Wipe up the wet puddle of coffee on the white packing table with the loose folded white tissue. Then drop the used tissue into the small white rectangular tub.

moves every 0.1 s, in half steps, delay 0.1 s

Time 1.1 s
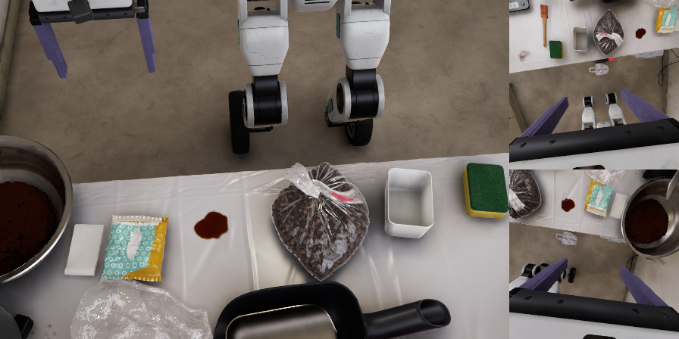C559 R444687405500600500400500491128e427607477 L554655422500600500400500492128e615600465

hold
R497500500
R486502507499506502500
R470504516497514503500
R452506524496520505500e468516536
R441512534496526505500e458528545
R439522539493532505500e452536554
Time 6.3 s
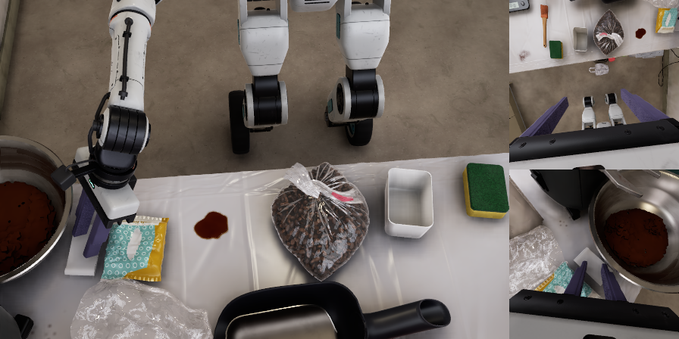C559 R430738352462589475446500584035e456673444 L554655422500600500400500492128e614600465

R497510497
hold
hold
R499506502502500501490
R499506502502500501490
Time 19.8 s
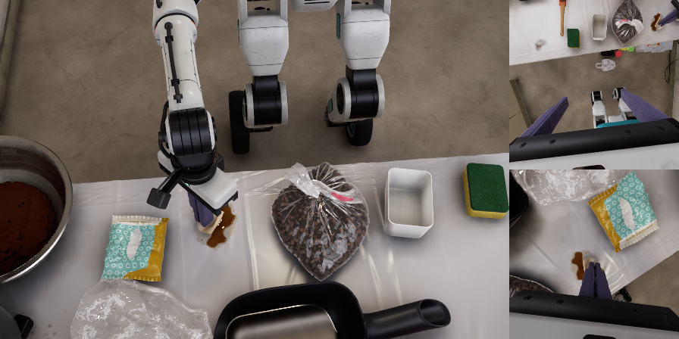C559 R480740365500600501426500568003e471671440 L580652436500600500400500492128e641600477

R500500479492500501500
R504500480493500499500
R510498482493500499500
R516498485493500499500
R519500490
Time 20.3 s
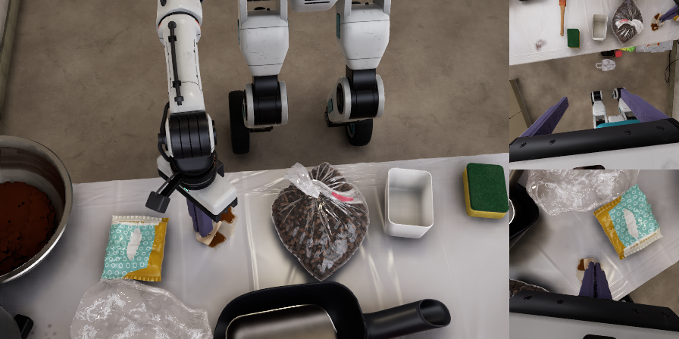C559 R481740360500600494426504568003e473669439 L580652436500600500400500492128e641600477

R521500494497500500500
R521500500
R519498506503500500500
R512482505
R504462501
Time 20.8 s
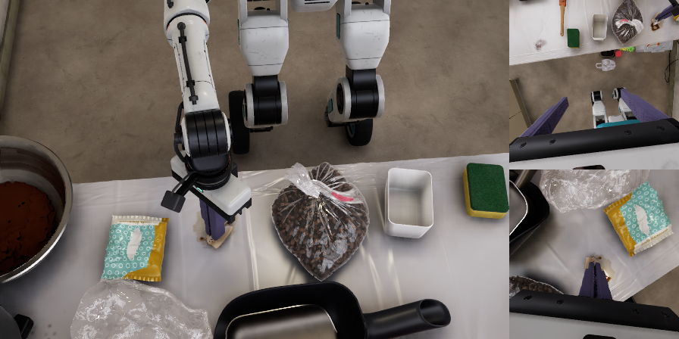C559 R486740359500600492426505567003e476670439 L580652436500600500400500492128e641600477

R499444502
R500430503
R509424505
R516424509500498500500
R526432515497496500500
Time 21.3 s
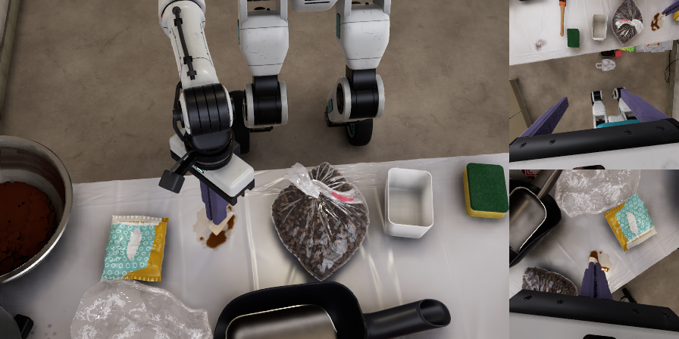C559 R488724360500600492426505567003e473666438 L580652436500600500400500492128e641600477

R534442519496496499500e483500501
R529458518498496499500
R522472511
R513486506500498500500
hold
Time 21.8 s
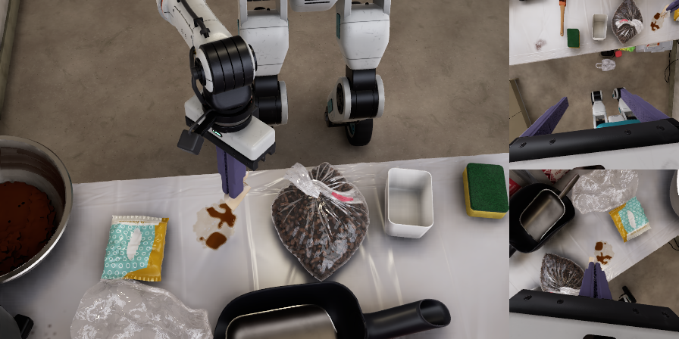C559 R495710364501599490424507565003e470665438 L580652436500600500400500492128e641600477

hold
hold
hold
hold
hold
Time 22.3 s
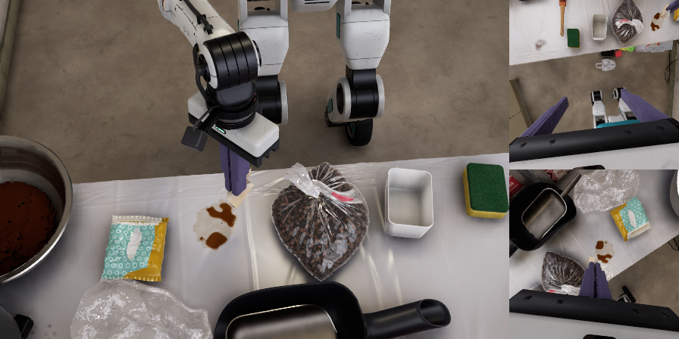C559 R495710364501599490424507564003e470665438 L580652436500600500400500492128e641600477

hold
hold
R495520503503502500500
R488542508506502500500
R481562513508502499500
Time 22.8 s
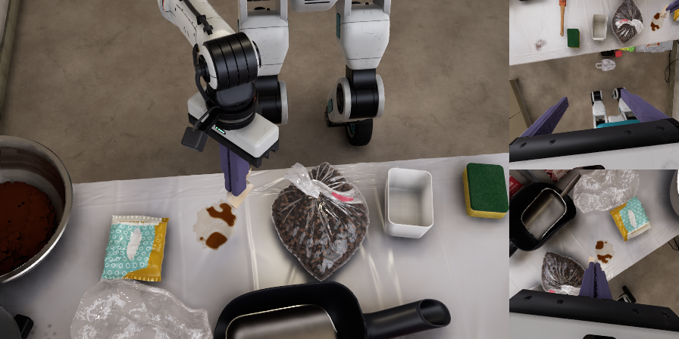C559 R495711364501600490424507565003e470666438 L580652436500600500400500492128e641600477

R478572516510504501500
R478576516510504501500
R482572514507502501500
R488564511504502501500
R493552505
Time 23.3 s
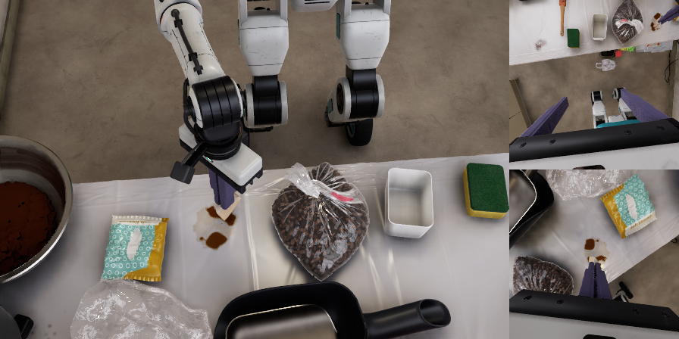C559 R490730368500600499426501567003e470673440 L580652436500600500400500492128e641600477

R499542502
R500534500500500500500
R503518497
R505504494
R507500498
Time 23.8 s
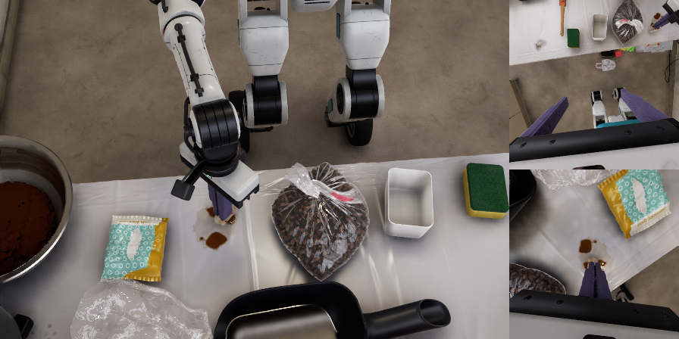C559 R489740368500600500426500568003e471676441 L580652436500600500400500492128e641600477

R506500505
R501500508
R496500510
R493500508
R490500505
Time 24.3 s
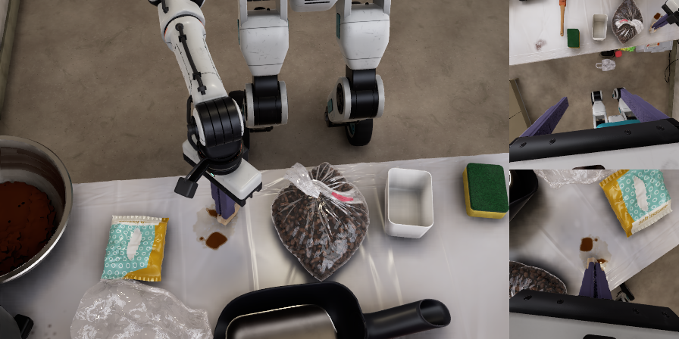C559 R490740369500600499426500568003e470678442 L580652436500600500400500492128e641600477

R489500501
R490500496
R492500491
R495500488
R499500486
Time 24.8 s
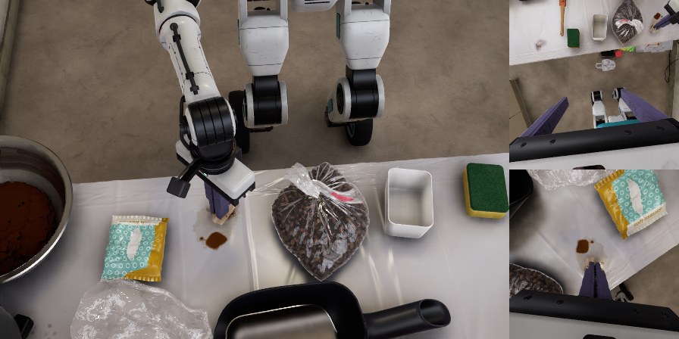C559 R487740369500600500427500568003e469677442 L580652436500600500400500492128e641600477

R505500486
R512500489
R515500495
R516498500
R516500506
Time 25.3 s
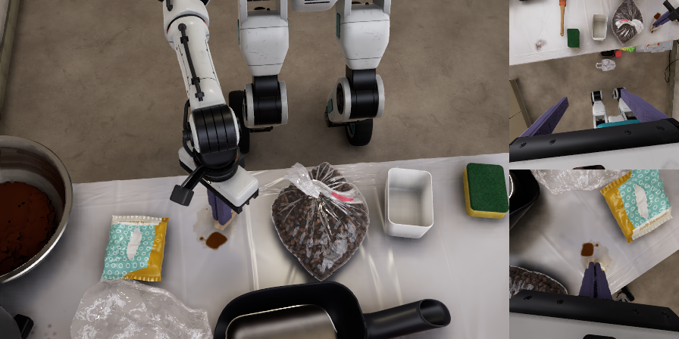C559 R489740366500600500426500568003e474673440 L580652436500600500400500492128e641600477

R512502513
R505500518
R497500519
R490500515
R485502511
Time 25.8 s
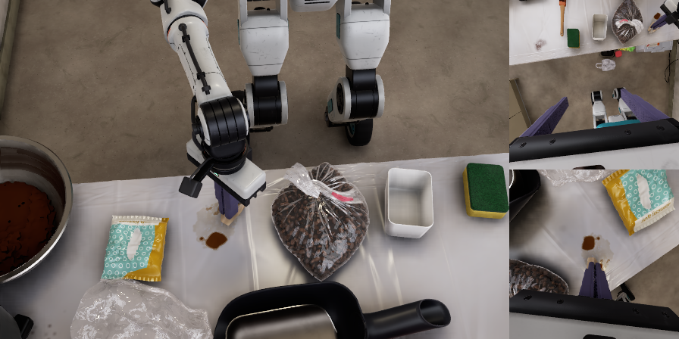C559 R491740370500600499426500568003e471678442 L580652436500600500400500492128e641600477

R482500505
R483500498
R484500491
R489500482
R496500480
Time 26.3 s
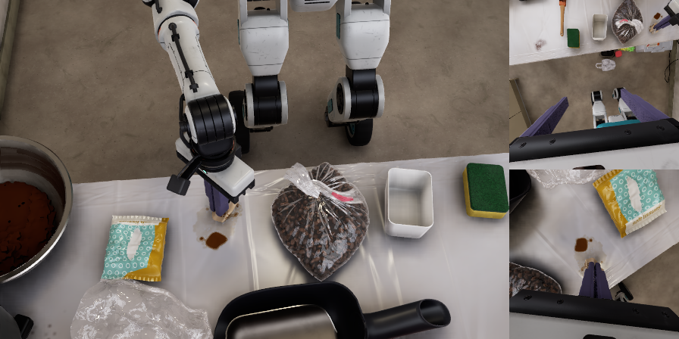C559 R487740370500600500426500568003e468679443 L580652436500600500400500492128e641600477

R506498481
R510500485
R516500490
R517500496
R517500505
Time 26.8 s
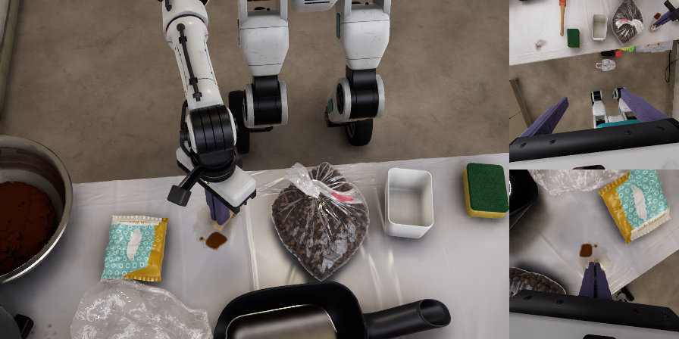C559 R488740366500600500427500568003e474673440 L580652436500600500400500492128e641600477

R515500510
R508500515
R503500518
R494502519e474516509
R490500515
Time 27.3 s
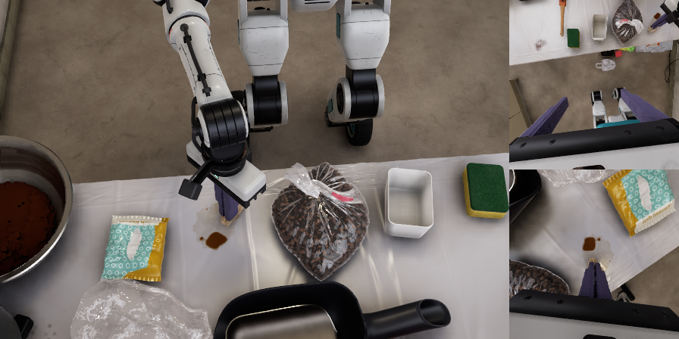C559 R491740369500600499426500568003e472677442 L580652436500600500400500492128e641600477

R494500510
hold
hold
hold
R492500501
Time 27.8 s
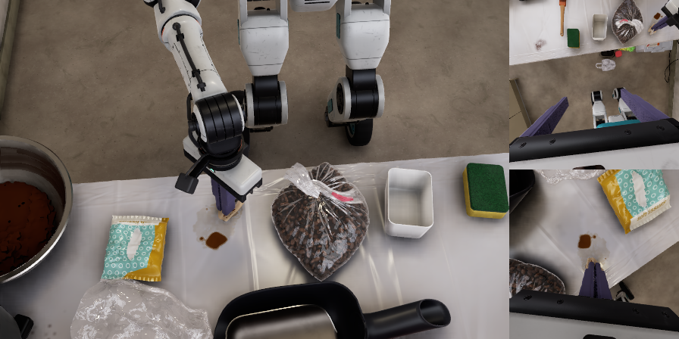C559 R490740371500600500426500568003e468679443 L580652436500600500400500492128e641600477

R483500498
R481500494
R485500487
R493500483
R499500480
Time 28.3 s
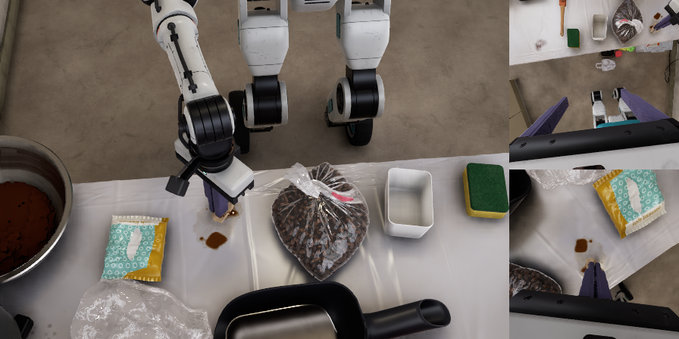C559 R487740370500600500427500568003e468678443 L580652436500600500400500492128e641600477

R506500481
R512498486
R517500493
R517500499
R517500505
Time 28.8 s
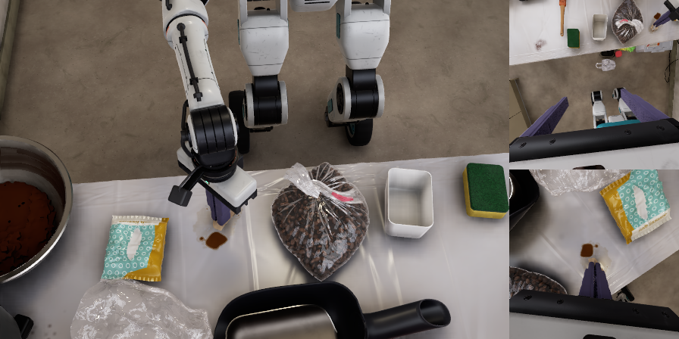C559 R488740366500600500426500568003e474673440 L580652436500600500400500492128e641600477

R514500512
R505500518
R500500518
R493502517
R488500514
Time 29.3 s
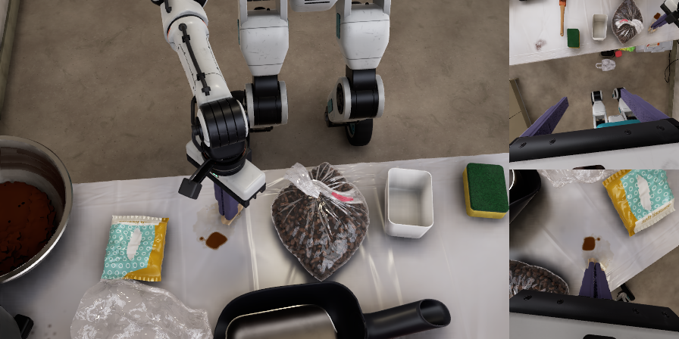C559 R491740369500600499426500568003e471677442 L580652436500600500400500492128e641600477

R482500508
R482498500
R486494485
R492488469
R496490465
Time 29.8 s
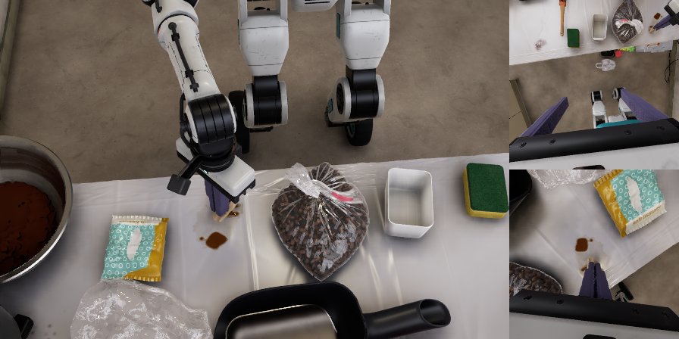C559 R487740370500600500427500568003e468678442 L580652436500600500400500492128e641600477

R496496465497500500500
R495498463492500501500
R495500463486500501500
R495506466483500501500
R494510468484500500500
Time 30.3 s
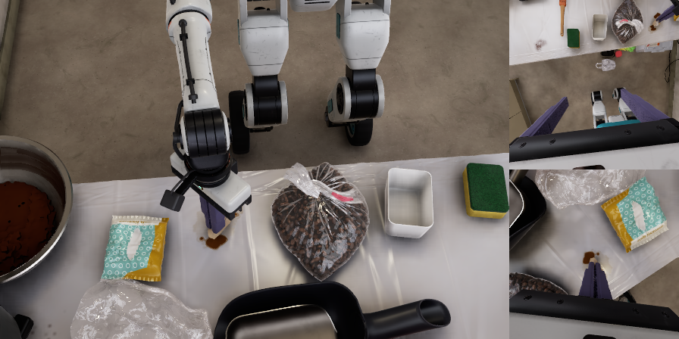C559 R486738360500600495426503568003e477668438 L580652436500600500400500492128e641600477

R498508475490500499500
R502502486493500499500
R505500494
R504502501500500500500
R506500505503500500500
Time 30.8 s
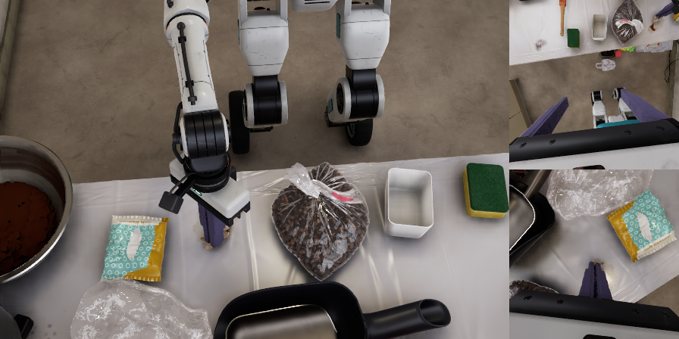C559 R486740355500599486427510567003e475670439 L580652436500600500400500492128e641600477

R503500508504500501500
R499500510
R495500509503500500500
R492502506504500498500
R490500502503500500500
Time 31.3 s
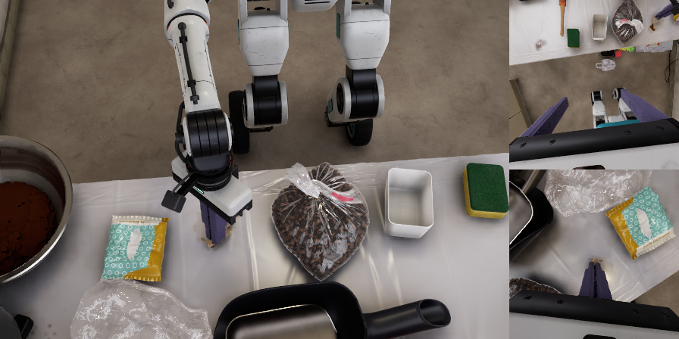C559 R486740357500599489426508567003e475670439 L580652436500600500400500492128e641600477

R490498499
R488500495497500500500
R492500491494500500500
R496500489
R503500487494500500500
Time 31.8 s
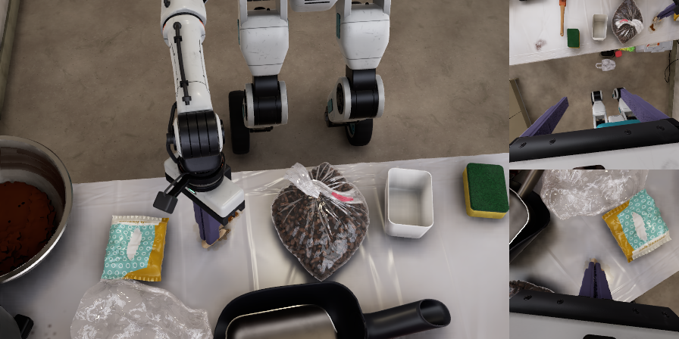C559 R483740356500599488426508567003e474670439 L580652436500600500400500492128e641600477

R509498487
R509500492496500499500
R514498496
R513502503500500500500
R513500509503500500500
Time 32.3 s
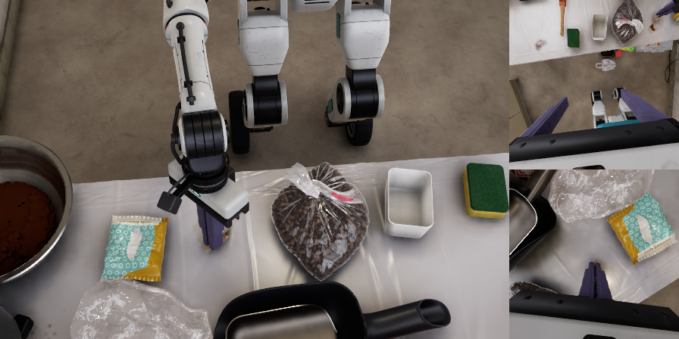C559 R485740354500599484427511567003e475670439 L580652436500600500400500492128e641600477

R509502514506500500500
R502502515508500499500
hold
hold
hold
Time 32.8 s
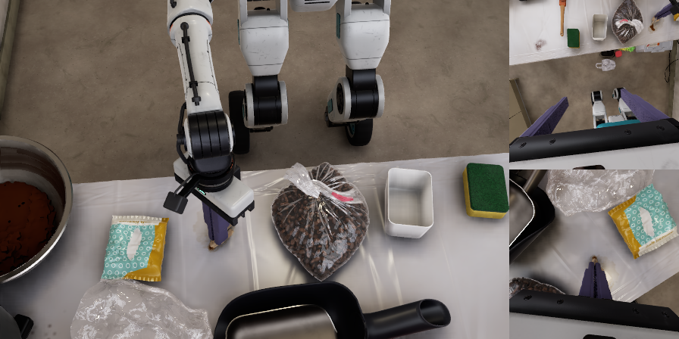C559 R487740357501599489427508567003e477669439 L580652436500600500400500492128e641600477

hold
R495500506502500501500
R489500509504500501500
R486502507
R486500501
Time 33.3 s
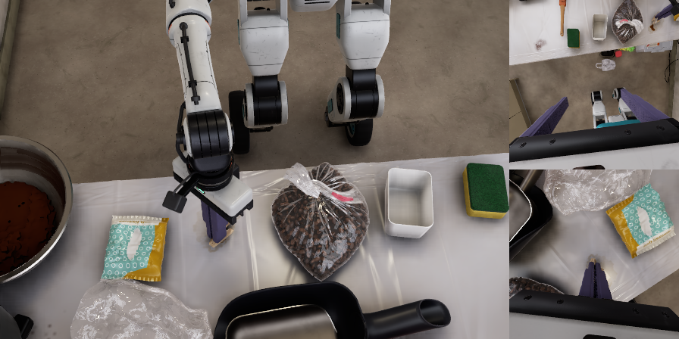C559 R486740358500600490426507567003e476670439 L580652436500600500400500492128e641600477

R486500495497500500500
R488498489494500500500
R493500486494500500500
R500500484494500500500
R508498485494500500500
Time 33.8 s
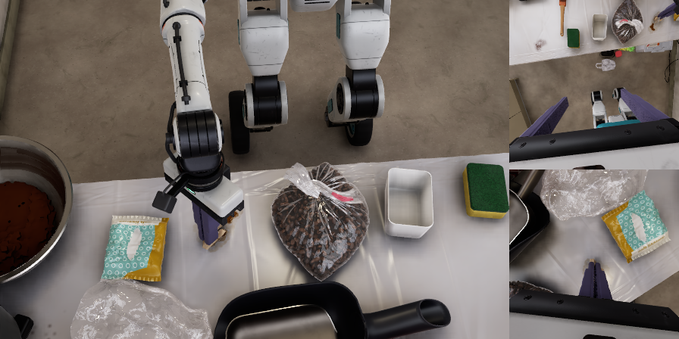C559 R483740356500599488426508567003e474670439 L580652436500600500400500492128e641600477

R509498489494500500500
R512500495
R514502499
R514500505501500498500
R511500509504500498500
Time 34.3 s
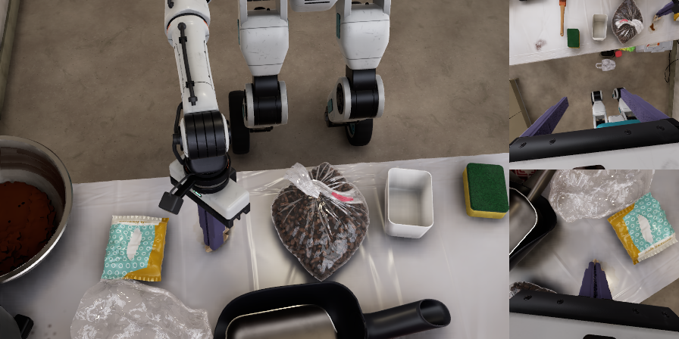C559 R486740354500599485426510567003e476670439 L580652436500600500400500492128e641600477

R504502514507500498500
R501500517507500501500
R495500514507500501500
R488500511
R488500505
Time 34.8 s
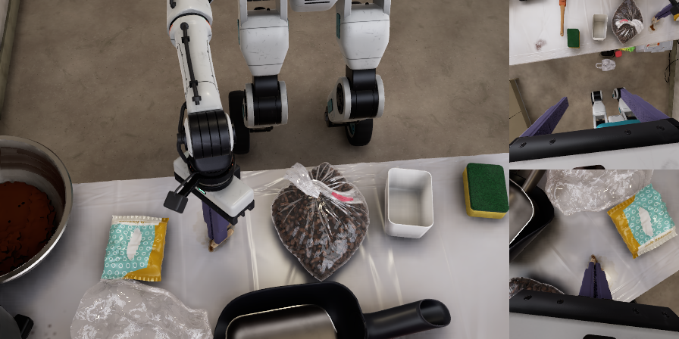C559 R487740357500599490426507567003e476670439 L580652436500600500400500492128e641600477

R484502500
R487500494499500502500
R491494489497500500500
R494478492497500500500
R497458497
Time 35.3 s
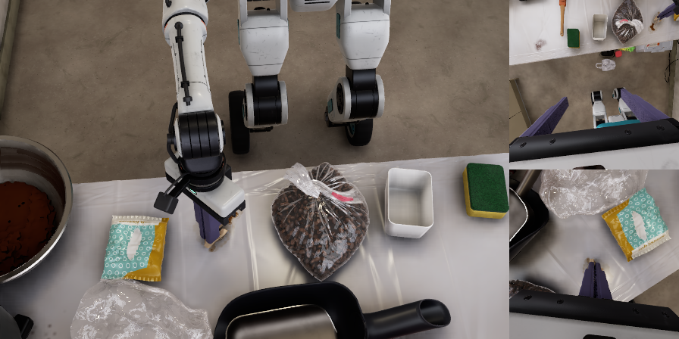C559 R483740357500599489426507567003e475669439 L580652436500600500400500492128e641600477

R500440500
R506426502
R515422510e481480497
R525424517500498500500
R538436526503496500500
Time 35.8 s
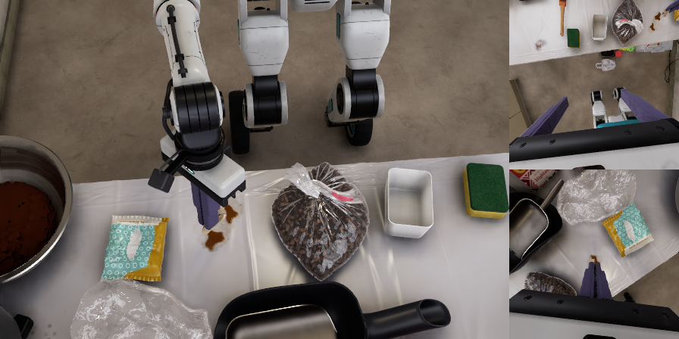C559 R484723357500599488426508567003e471666438 L580652436500600500400500492128e641600477

R549448529504496498500
R544462526501496498500
R529476518501496498500
R513490509
hold
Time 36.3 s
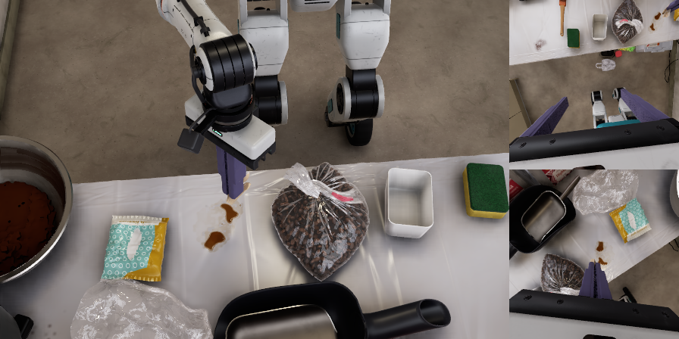C559 R495710363501599489424508565003e470665438 L580652436500600500400500492128e641600477

R500500500
hold
R498502499
R492520491499502502500
R487540481497502500500
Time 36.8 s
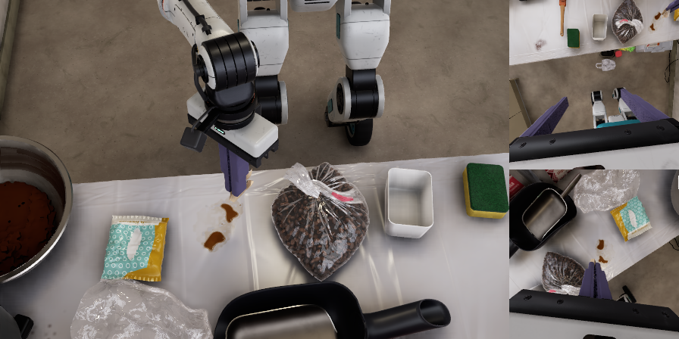C559 R495710364501599490424508564003e470665438 L580652436500600500400500492128e641600477

R483558471496502499500
R478568467494504500500
R477572466494504500500
R478570465494502500500
R484562475494502500500
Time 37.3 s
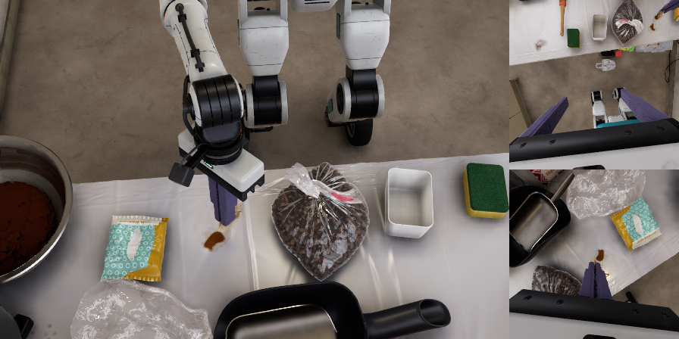C559 R490725356501599487426509566003e473667438 L580652436500600500400500492128e641600477

R493552486494502500500
R497544495
R500534497497500500500
R504520495497500500500
R505506494497500500500
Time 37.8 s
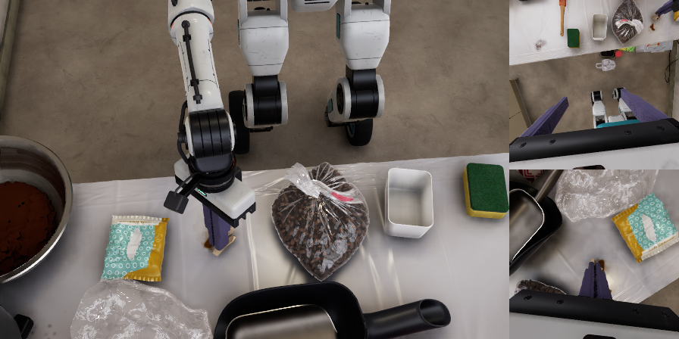C559 R488739353501599484427511567003e477669438 L580652436500600500400500492128e641600477

R506500500
R503500505
R501500508503500500500
R498500509506500500500
R496500507
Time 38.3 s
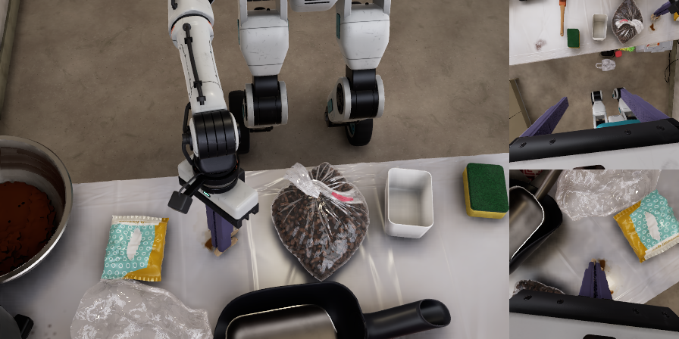C559 R489740353500599483427512567003e477671439 L580652436500600500400500492128e641600477

R492500506503500500500
R487500502
R488498495500500500500
R492500491496500502500
R495500488494500500500
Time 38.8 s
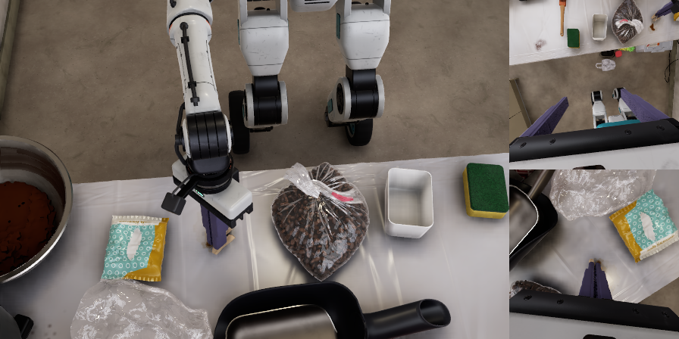C559 R486740354501599485427510567003e477669438 L580652436500600500400500492128e641600477

R499500486493500499500
R506498484493500499500
R511500488494500500500
R517500493496500499500
R518500500
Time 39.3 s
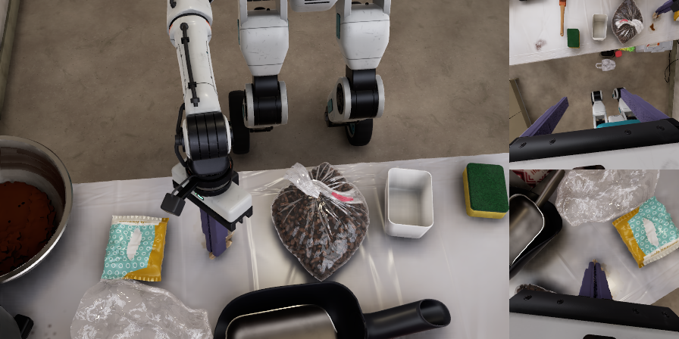C559 R487740351501598480427514567003e477669439 L580652436500600500400500492128e641600477

R515500508503500500500
R511500515507498501500
R507502519510500501500
R497500519508500499500
R490500518508500499500
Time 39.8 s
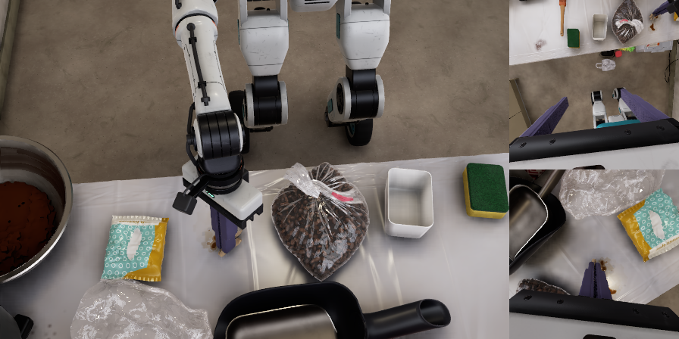C559 R491740353501599483427512567003e478670439 L580652436500600500400500492128e641600477

R484502512
R482500505
R479500497499500502500
R482500490496500502500
R490500484494500500500
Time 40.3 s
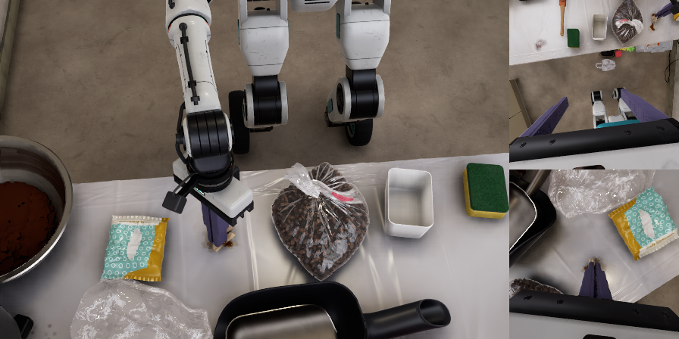C559 R486740355501599486426510567003e476670439 L580652436500600500400500492128e641600477

R496498480492500501500
R504498480490500499500
R512500484493500499500
R516500488496500499500
R521500494
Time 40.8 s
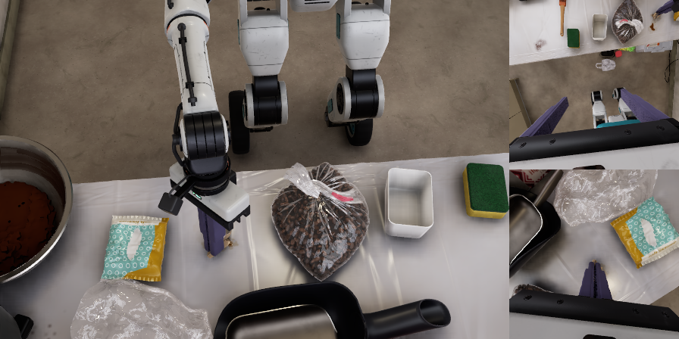C559 R486740351501598480427514566003e476670439 L580652436500600500400500492128e641600477

R520500504500500500500
R515500513503500500500
R508502518508500499500
R501502520510500501500
R497500519508500499500
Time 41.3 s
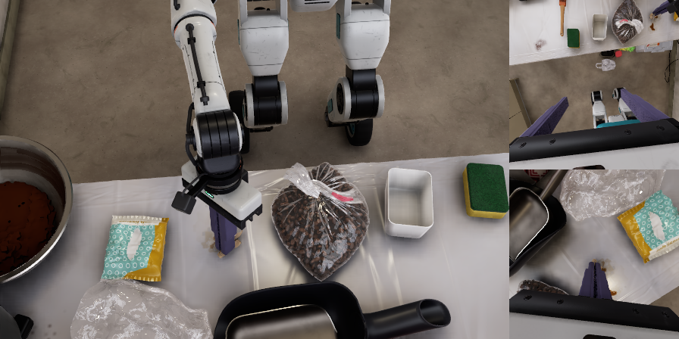C559 R490740352501598482427513567003e478670439 L580652436500600500400500492128e641600477

R490500518507500501500
R491500511
hold
hold
hold
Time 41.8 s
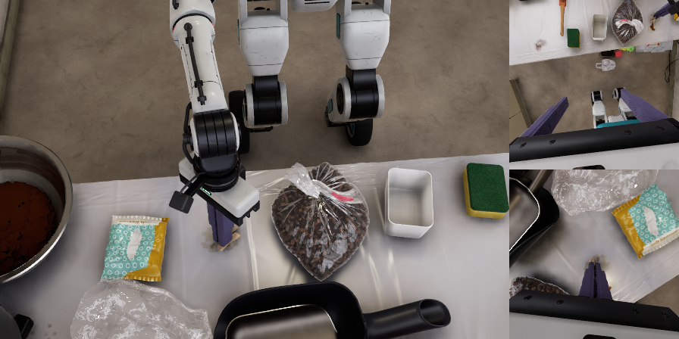C559 R489740356500599487426509567003e477670439 L580652436500600500400500492128e641600477

R492500501
R483500498
R480500493498500499500
R484498491497500500500
R493492505502500501500
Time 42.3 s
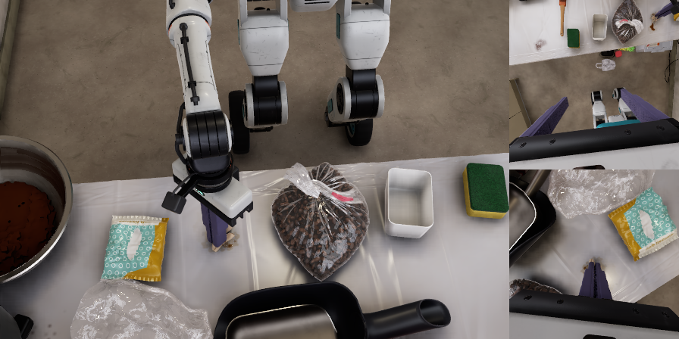C559 R486740355501599486427510567003e476670439 L580652436500600500400500492128e641600477

R501490523510500501500
R505494531516500500500
R508498534516500500500
R508500534513500501500
R506502532511500499500
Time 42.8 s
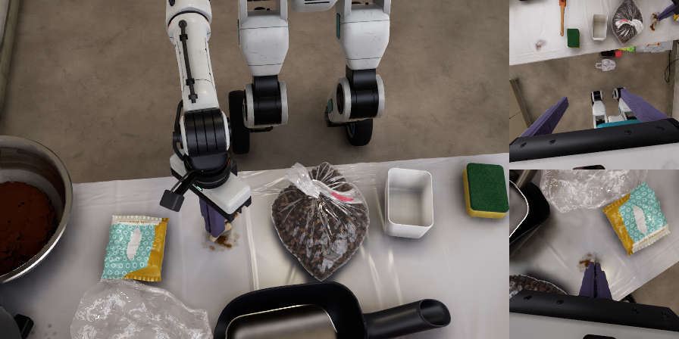C559 R486738360500600495426504568003e476669438 L580652436500600500400500492128e641600477

R506502532e472522507
R506502532503500500500
R505508537
R506512532
R503508521
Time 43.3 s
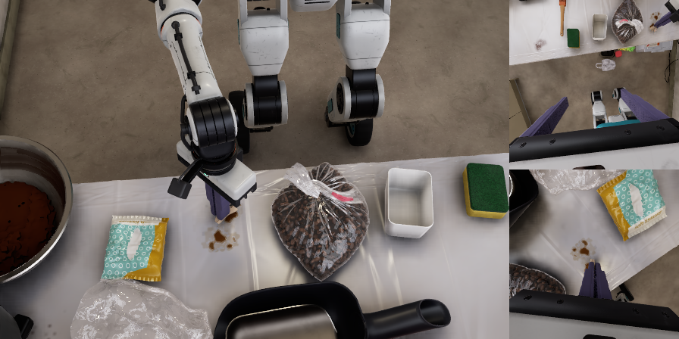C559 R488739369500600499426500568003e469677442 L580652436500600500400500492128e641600477

R499502513
R496500505
R493500499
R492500493
R495500490
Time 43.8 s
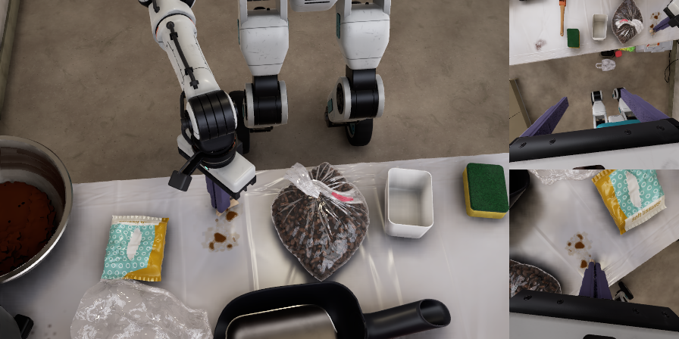C559 R488740372500600500426500568003e466680444 L580652436500600500400500492128e641600477

R501500490
R505500491
R509500492
R511500494
R514500499
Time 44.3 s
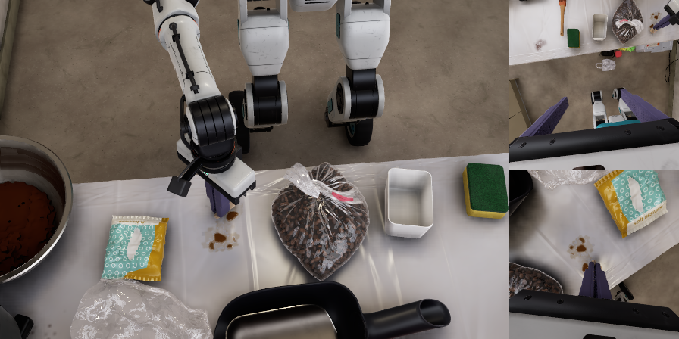C559 R488740370500600500427500568003e468678442 L580652436500600500400500492128e641600477

R513500506
R511500512
R504500517
R497500519
R493502517
